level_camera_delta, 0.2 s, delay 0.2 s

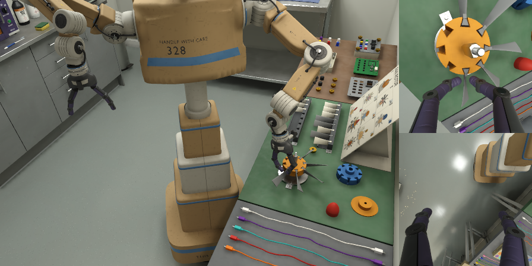R -430 642 952, 0 100 0, 99 0 11, 126, tips 0 -74 146, 0 74 147. L 262 956 907, 16 97 -17, 67 -23 -70, 14, tips 0 15 146, 0 -15 146. Base. Camera 1809, -5 63 77, 100 8 0

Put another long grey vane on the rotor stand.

L505447514500505500501t500500500i500500500 B500500500
